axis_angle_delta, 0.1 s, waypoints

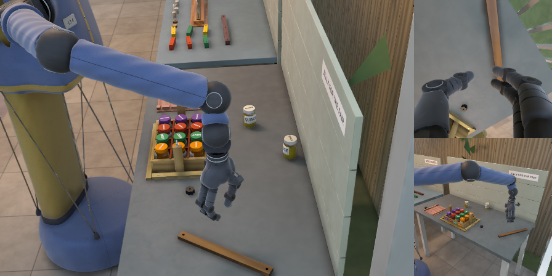R 881 -637 131, -1 1 -100, -51 -86 -1, 37, tips 0 -31 176, 15 29 178, -15 29 178. Base. Camera 1214 -1734 1185, -25 78 -58, 96 27 -6

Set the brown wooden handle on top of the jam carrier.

position: 4.4 -5.7 -2.9; rotation: -0.10 -0.03 0.99 9.3; gripper: 3.7; thumb: 0.0 0.0 0.0; index: 0.0 0.0 0.0; middle: 0.0 0.0 0.0
base: 0.0 0.0 0.0
